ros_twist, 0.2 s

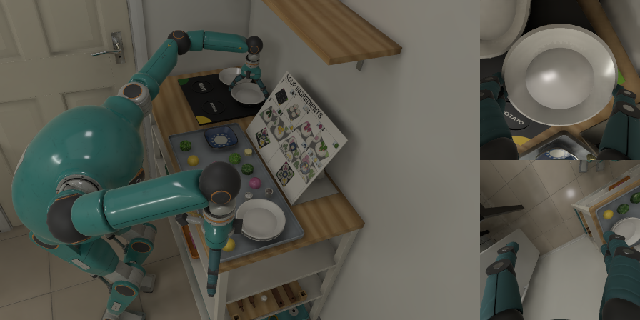R 469 -407 312, 0 0 -100, 0 100 0, 126, tips 0 -75 146, 12 74 147, -12 74 147. L 478 598 52, 0 1 -100, 95 -30 -1, 126, tips 0 86 138, 12 -85 139, -12 -86 140. Base. Camera 513 -860 1039, -2 72 -69, 99 10 7

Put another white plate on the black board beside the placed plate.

right_twist: {linear: {x: 0.000, y: 0.000, z: 0.000}, angular: {x: 0.00, y: 0.00, z: 0.00}}
right_gripper: {position: 0.126}
right_thumb: {thumb_x: 0.000, thumb_y: 0.000, thumb_z: 0.000}
right_index: {index_x: 0.000, index_y: 0.000, index_z: 0.000}
right_middle: {middle_x: 0.000, middle_y: 0.000, middle_z: 0.000}
left_twist: {linear: {x: 0.002, y: -0.001, z: -0.054}, angular: {x: 0.00, y: 0.00, z: 0.00}}
left_gripper: {position: 0.126}
left_thumb: {thumb_x: 0.000, thumb_y: -0.003, thumb_z: 0.007}
left_index: {index_x: 0.000, index_y: 0.000, index_z: 0.000}
left_middle: {middle_x: 0.000, middle_y: -0.007, middle_z: 0.001}
cmd_vel: {linear: {x: 0.000, y: 0.000}, angular: {z: 0.00}}
